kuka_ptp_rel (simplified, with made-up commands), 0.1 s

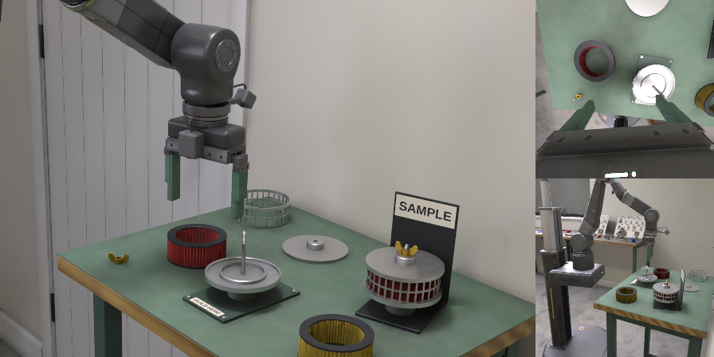R joints 4 30 91 0 60 -4, 509 -97 135, -1 0 -100, 0 -100 0, 110. Torso joints 485. Base. Camera -449 -836 577, 79 52 -32, 56 -83 4

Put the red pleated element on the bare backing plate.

PTP_REL {A1 -1.71, A2 2.33, A3 -1.71, A4 0.00, A5 -0.62, A6 1.71}
